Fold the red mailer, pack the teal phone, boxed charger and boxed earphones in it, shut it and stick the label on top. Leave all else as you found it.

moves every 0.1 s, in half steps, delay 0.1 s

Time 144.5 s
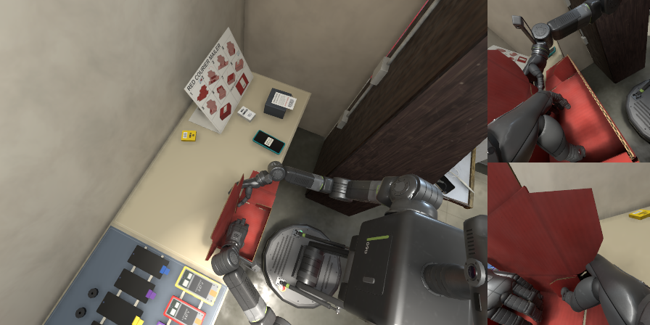C567 R494743304466550420408499539010t515537622i521560624m504564624r488562622l473564609e608734317 L499749270503600500467501406079t516501624i521410626m503402624r487407622l472406607e529723189

Rt501511497i500496499r500498500l500498500
Rt501512496i500495499m500497499r500497500l500497500
Rt502513495i500495498m500497499
Rt502514494i499494498m500497499r500498500l500498500
Rt502515494i499493498m500497500
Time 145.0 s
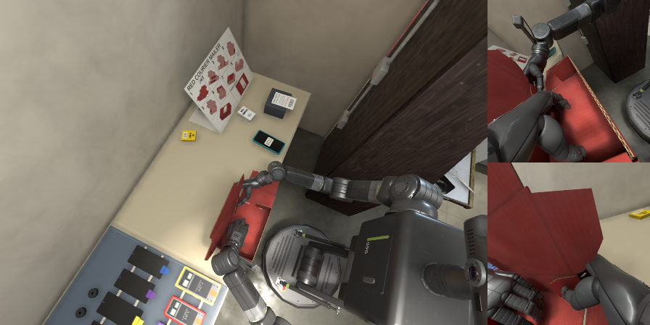C567 R494743304466550420408500539005t515539622i521558624m504560623r488559622l472561609e608734317 L499749270503600500467501406079t516501624i521410626m503402624r487407622l472406607e529722189

Rt502516494r500499500l500499500
Rt502517493i500491497m500497499r500499500l500499500
Rt502519492i500490497r500498500l500498500
Rt503520491i500489496m501496499
Rm501497499
R496500501t501513496i500494498m500498500
R498500500t500504499i500498500m499500500r500500499
R500500500t500500499i499500500r500501500l500501500
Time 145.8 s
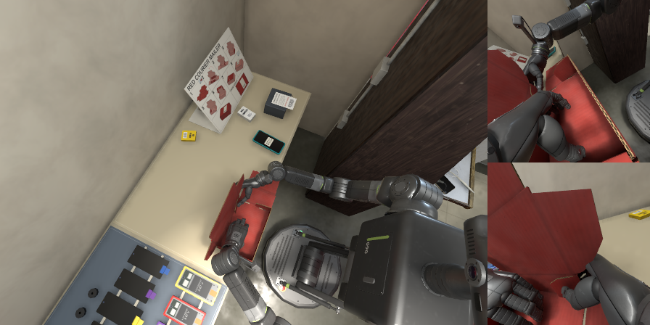C567 R494743304466550420408499539004t515539623i521558625m504558624r488558622l472558609e608734317 L499749270504600500467501406079t516501624i521410626m503402624r487407622l472406607e529722189

R502500500t500499499i500501499m500501499r500501500l500502500
R504500501t500501499i500499499m500499499r500499500l500501500
R506500501t500501500m500500499r500499500
R506500501t500497500i500503500m500504500r500504500l500504500
R507500504t500487501i500511500m500511500r500514499l500513500
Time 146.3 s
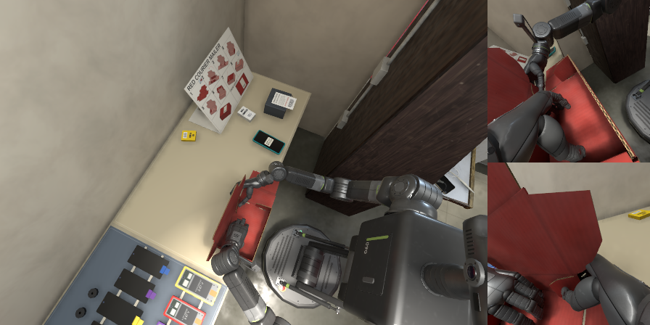C567 R495742303466550420408499539009t515537622i521561625m503561624r487561623l472561609e609734317 L499749270504600500467501406080t517500624i521410626m504402624r487407622l472406607e529723189

R507498506t500490501i500506500m501507500r501509498l500507500
R505498507t500485502i500509501m501508501r500509499l500510500
R505500507t501489501i500504501m500504501r500503500l500505500
R504500509t501484500i500508500m500508501r500507500l500509500
R506498511t500496500i500502500m500502501r500502500l500503500
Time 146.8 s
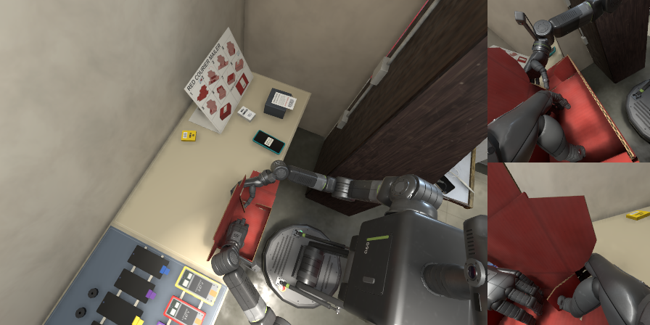C567 R498742305466550421408499539038t515519624i521572625m504572625r488573621l472574609e611734318 L499749270504600500467501406080t516500624i521410626m503402624r487407622l472406607e529723189

R507496516t500497500i500506500m500506500r500506500l500507500
R510496519t500501500m500504500
R513496525t500496500i500508500m500508500r500507500l500508500
R515492536m500505500r500505500
R520480561
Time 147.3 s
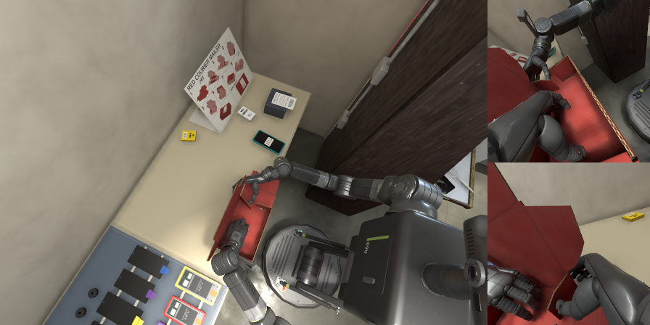C567 R501741310466550421408499539055t515512624i521582625m504582625r488582621l472585610e614733321 L499749270504600500467501406080t516500624i521410626m503402624r487407622l472406607e529723189

R525470585
R530474590504500501500
R537486579509498504500
R544496562522498513500
R548496553536496522500
